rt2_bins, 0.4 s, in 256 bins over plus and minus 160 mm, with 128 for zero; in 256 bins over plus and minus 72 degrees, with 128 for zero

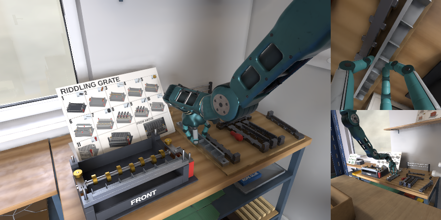R 515 74 26, 4 -13 -99, -30 95 -13, 17, tips 0 -38 153, 6 3 151, -6 3 151. Base. Camera -205 324 562, 87 -15 -46, -18 -98 -1

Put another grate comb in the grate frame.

0 128 128 128 128 128 128 166 128 108 137 168 152 146 87 152 146 128 128 128
